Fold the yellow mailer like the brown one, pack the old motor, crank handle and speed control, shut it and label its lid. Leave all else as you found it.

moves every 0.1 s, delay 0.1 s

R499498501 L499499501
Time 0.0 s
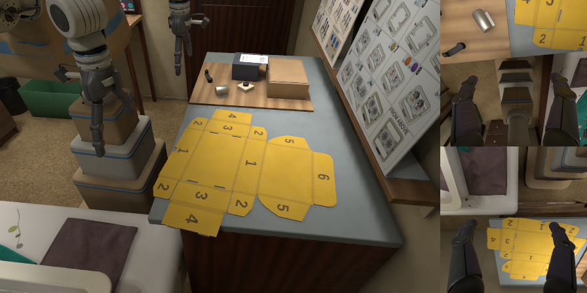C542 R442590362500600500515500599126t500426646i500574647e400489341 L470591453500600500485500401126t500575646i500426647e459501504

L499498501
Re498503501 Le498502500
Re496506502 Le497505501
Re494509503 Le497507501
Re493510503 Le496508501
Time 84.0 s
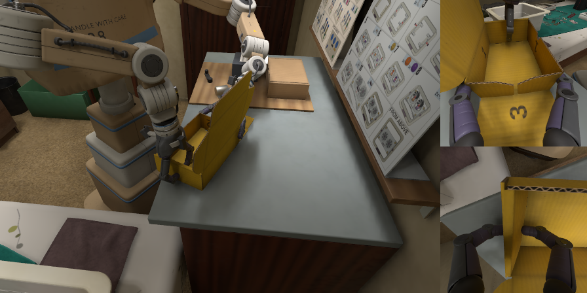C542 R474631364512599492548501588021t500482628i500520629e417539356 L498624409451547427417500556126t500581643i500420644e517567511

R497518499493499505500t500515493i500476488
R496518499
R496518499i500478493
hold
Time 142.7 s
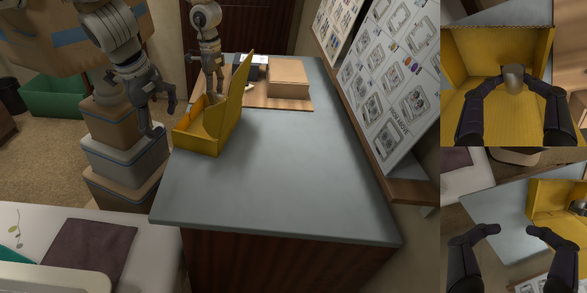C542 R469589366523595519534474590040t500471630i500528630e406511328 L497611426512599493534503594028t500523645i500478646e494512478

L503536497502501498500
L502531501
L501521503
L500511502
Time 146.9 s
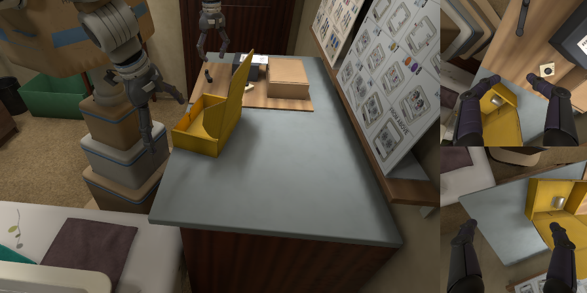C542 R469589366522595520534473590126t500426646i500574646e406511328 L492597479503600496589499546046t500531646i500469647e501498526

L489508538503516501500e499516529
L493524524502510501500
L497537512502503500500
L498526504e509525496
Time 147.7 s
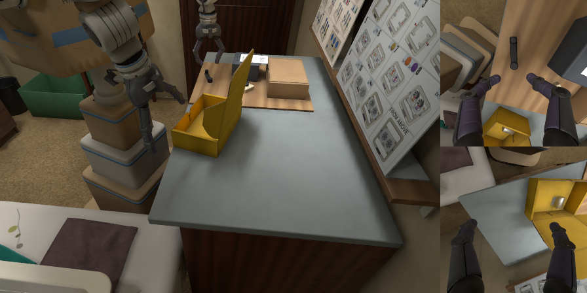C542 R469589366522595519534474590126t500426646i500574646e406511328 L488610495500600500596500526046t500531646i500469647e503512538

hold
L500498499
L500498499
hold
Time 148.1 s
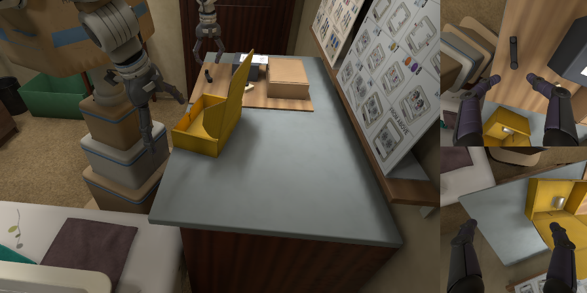C542 R469589366522595519534474590126t500426646i500574646e406511328 L488609495500600500596500526046t500531646i500469647e503511537

hold
L500521499t500494500i500505500
L501541499499501500500e507541495
L501544500t500494500i500505500
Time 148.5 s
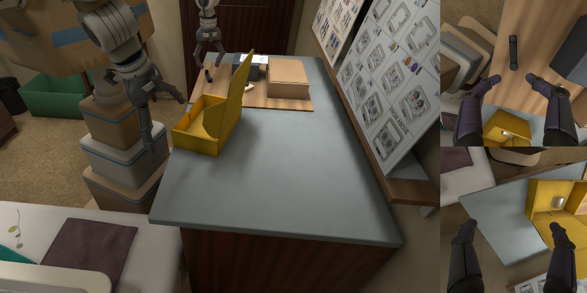C542 R469589366523595519534474590126t500426646i500574646e406511328 L488616495500600501597500526040t500528646i500471647e504514536

L499535501t500494500i500505500
L498519501t500494500i500505500
Lt500494500i500505500
L499500500t500494500i500505500
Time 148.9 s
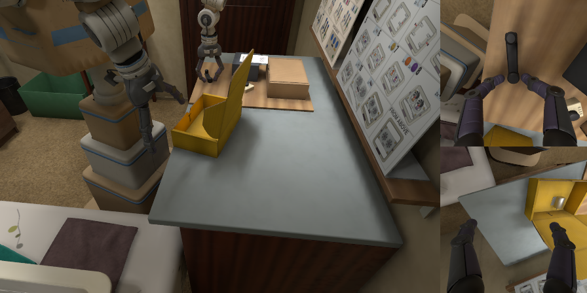C542 R469589366522596519534474590126t500426646i500574646e407511328 L489628495500600500597500525027t500520646i500477647e505527535

Lt500494500i500505500
Lt500494500i500505500
Lt500495498i500507498
Lt500486493i500521491
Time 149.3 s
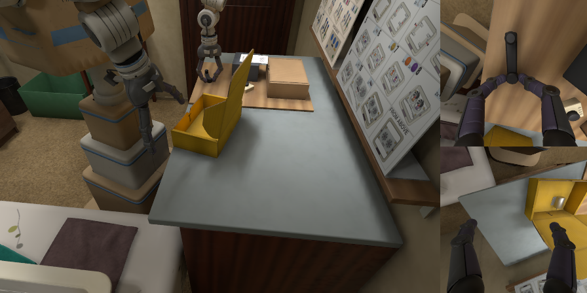C542 R469589366522595519534474590126t500426646i500574646e407511328 L489628495500600500597500526018t500515647i500480647e505528536

Lt500477488i500534482
Lt500475486i500537479
Li500538479
Li500537479
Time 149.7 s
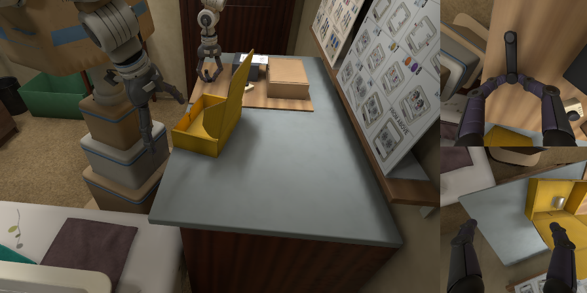C542 R469589366522595519534474590126t500426646i500574646e407511328 L489628495500600500597500526015t500513645i500482646e505528536

L499497501
L499491501
L499481500
L499466500
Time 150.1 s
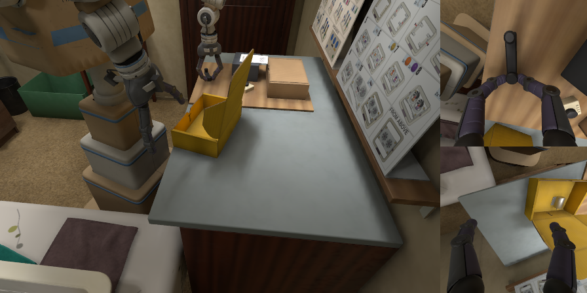C542 R469589366522595519534474590126t500426646i500574646e407511328 L489626495500600499597500526014t500513645i500482646e505527536

L499452500
L499445500e492459507
L499449501e489458506
L498467501e491472502
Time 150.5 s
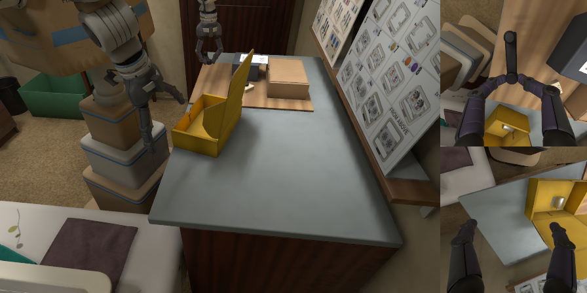C542 R469589366522595519534474590126t500426646i500574646e407511328 L489606495501600499597500525014t500513645i500482646e503514539

L499488500
hold
hold
L498498501501500500500
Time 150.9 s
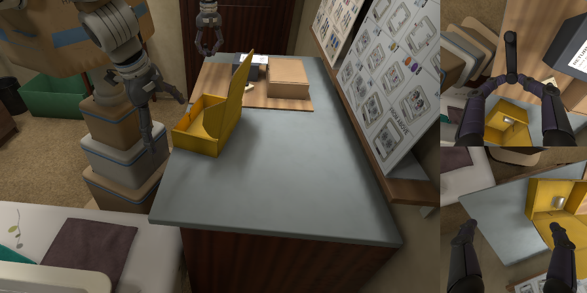C542 R469589366522595519534474590126t500426646i500574646e406511328 L489601495500600499597500526014t500513645i500482646e501506541

L498498501
Rt500512500i500488500 L501495492499498501500
L505488478498493502500
Rt500511500i500489500 L509486464497489502500
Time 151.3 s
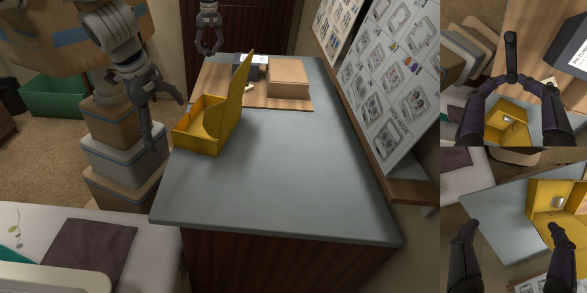C542 R469589366522595519534474590118t500433647i500567647e406511328 L489599492499600499596501528014t500513645i500482646e501506540

Rt500507499i500489499 L511492455496487503500
Rt500506500i500489500 L512497451495485504500
Rt500505500i500489500 L513499452495484503500
Rt500506500i500488500 L512499452495484503500
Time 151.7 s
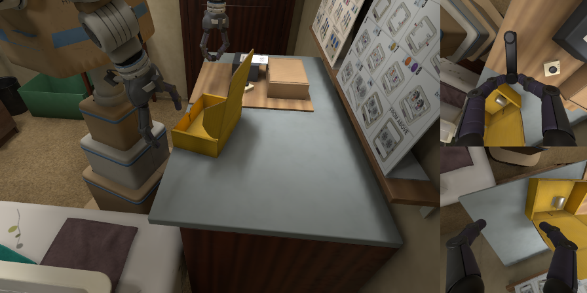C542 R469589366522596519534474590094t500443646i500554647e407511328 L495597473495600493588508547014t500513645i500482646e503505528

Rt500507500i500488500 L510500452495485503500
Rt500508500i500488500 L507502450495485503500e501506464
Rt500508500i500488500 L502505450495484503500
Rt500508500i500488500 L497507452495484503500
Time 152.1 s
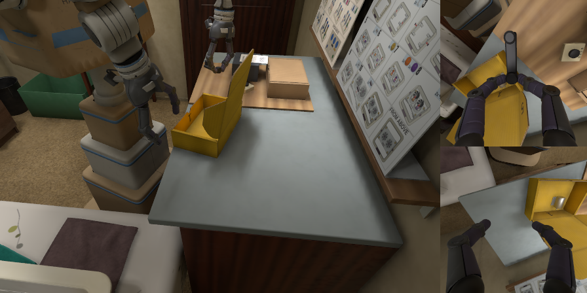C542 R469589366522595519534474590071t500452646i500540647e406511328 L499598451492599486574515565014t500513645i500482646e505507513

Rt500508500i500488500 L494509453494485502500
Rt500508500i500489500 L493511453495485502500
Rt500511500i500495500 L493511452495484503500
Rt500512500i500496500 L492511452495484503500
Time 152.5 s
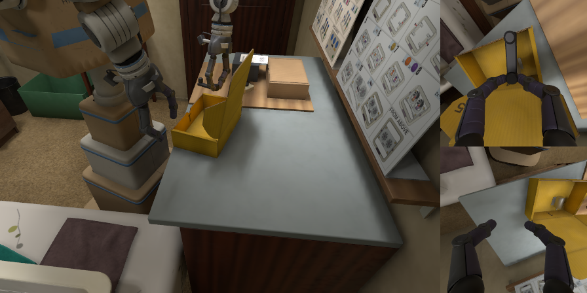C542 R469589366522595519534474590047t500462646i500526647e406511328 L496602429492597478557523579014t500513645i500482646e504514498

Rt500512500 L492512453494484503500
Rt500502499i500493499 L494518458496486502500
Rt500508497i500484495 L498528468498490501500
Rt500504499i500496499 L501536480500494499500e484525473
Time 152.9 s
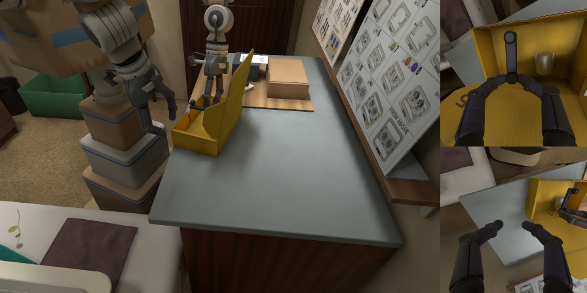C542 R469589366523595519534474590032t500473646i500521646e406511328 L494610409492595471537530588014t500513645i500482646e499523483

Rt500510498i500492497 L503539492501497498500e486523480
Rt500499502i500509503 L503536499501499498500
L502529502
L500517503500500499500
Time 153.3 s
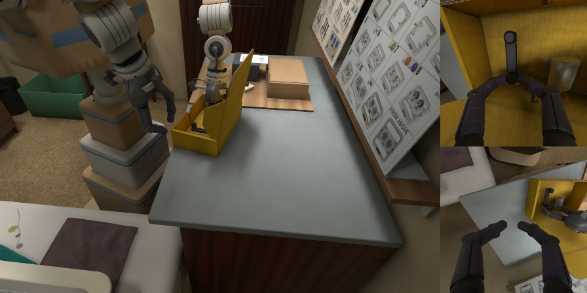C542 R469589366523595519534474590022t500479645i500517645e406511328 L495626405495596472534528590014t500513645i500482646e493533474

Rt500499500 L500507502
hold
Lt500477488i500538478
hold
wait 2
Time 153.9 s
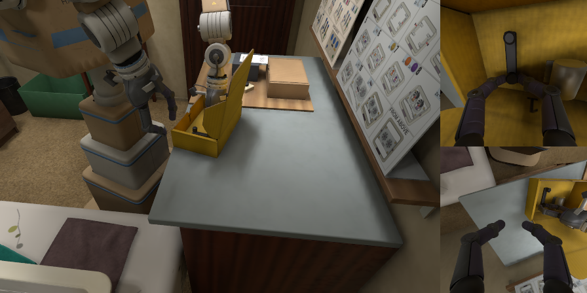C542 R469589366523595520534473590029t500477646i500523647e406511328 L495629405495596472534528590014t500513645i500482646e492536473

R500498502 L499498504
hold
R500498502
hold
hold
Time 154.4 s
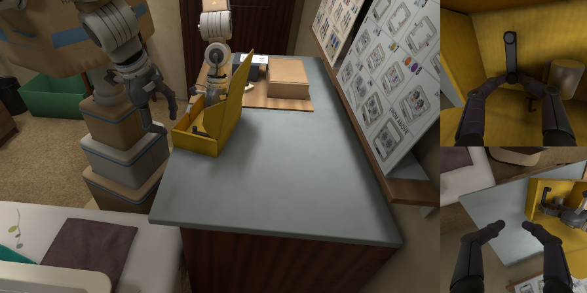C542 R469589366522595520534474590029t500477646i500523647e407511329 L495629406495596472534528590014t500513645i500482646e492536474

Lt500486494i500525489
Lt500497499i500505499
Lt500502500i500498500
Lt500503500i500497500
Lt500509500i500495500
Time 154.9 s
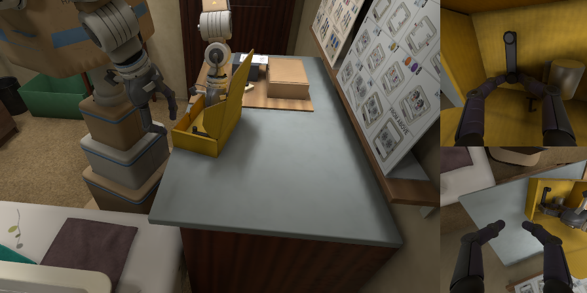C542 R469589366523595520534473590029t500477646i500523647e407511329 L495629406495596472534528590019t500515645i500479647e492536474

Lt500510500i500494499
Lt500511501i500496500
Lt500510501i500500501
Lt500509502i500502501
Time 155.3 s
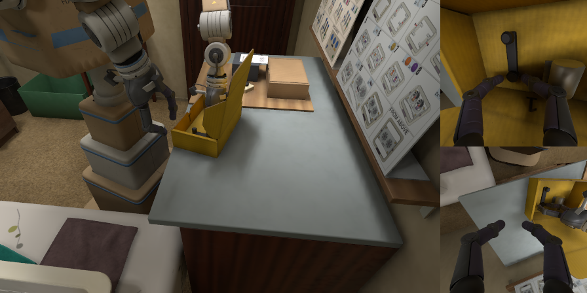C542 R469589366523595520534473590029t500477646i500523647e407511329 L495629405495596472534528590031t500522645i500474646e492536474

Lt500508502i500502500
Lt500508502
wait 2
L499479504499500500500t500519502i500490500
L497457506497500501500t500533500i500479500
L497450511497501501500t500518499
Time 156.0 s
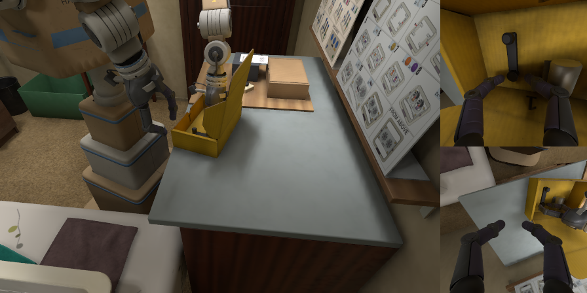C542 R470589366522595520534473590029t500477646i500523647e407511329 L495626406495596472534528590041t500532646i500474647e493534475

L499454519499503501500t500504499
L501464532502506500500t500494500
L504477544504509498500e511477528
L506484550505509498500e511480532
